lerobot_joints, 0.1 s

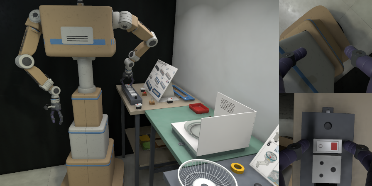R joints 57 45 -114 97 -17 -37 -163, 361 -274 922, 39 11 -92, 25 -97 -1, 52, tips 0 -33 145, 0 36 147. L joints -30 19 -42 73 -1 -46 -77, -55 225 757, -18 -2 -98, 53 84 -11, 58, tips 0 38 146, 0 -37 147. Torso joints 754. Base. Camera -1364 -357 1454, 94 -2 -34, -1 -100 1
{"right_j1.pos": 56.9, "right_j2.pos": 44.7, "right_j3.pos": -114.3, "right_j4.pos": 96.6, "right_j5.pos": -17.4, "right_j6.pos": -37.1, "right_j7.pos": -163.5, "right_grip.pos": 41, "right_thumb_x.pos": 0.0, "right_thumb_y.pos": -32.8, "right_thumb_z.pos": 145.2, "right_index_x.pos": 0.0, "right_index_y.pos": 35.7, "right_index_z.pos": 146.6, "left_j1.pos": -29.7, "left_j2.pos": 18.5, "left_j3.pos": -41.5, "left_j4.pos": 73.3, "left_j5.pos": -1.4, "left_j6.pos": -45.7, "left_j7.pos": -77.0, "left_grip.pos": 46, "left_thumb_x.pos": 0.0, "left_thumb_y.pos": 37.7, "left_thumb_z.pos": 146.3, "left_index_x.pos": 0.0, "left_index_y.pos": -37.0, "left_index_z.pos": 146.7, "t1.pos": 754.2, "forward.pos": 0.0, "left.pos": 0.0, "turn_left.pos": 0.0}

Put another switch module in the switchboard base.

{"right_j1.pos": 57.0, "right_j2.pos": 44.8, "right_j3.pos": -114.3, "right_j4.pos": 96.6, "right_j5.pos": -17.4, "right_j6.pos": -37.1, "right_j7.pos": -163.5, "right_grip.pos": 46, "right_thumb_x.pos": 0.0, "right_thumb_y.pos": -37.6, "right_thumb_z.pos": 145.6, "right_index_x.pos": 0.0, "right_index_y.pos": 37.4, "right_index_z.pos": 146.5, "left_j1.pos": -29.6, "left_j2.pos": 18.5, "left_j3.pos": -41.5, "left_j4.pos": 73.3, "left_j5.pos": -1.5, "left_j6.pos": -45.8, "left_j7.pos": -76.9, "left_grip.pos": 47, "left_thumb_x.pos": 0.0, "left_thumb_y.pos": 38.3, "left_thumb_z.pos": 145.9, "left_index_x.pos": 0.0, "left_index_y.pos": -38.1, "left_index_z.pos": 146.7, "t1.pos": 754.2, "forward.pos": 0.0, "left.pos": 0.0, "turn_left.pos": 0.0}
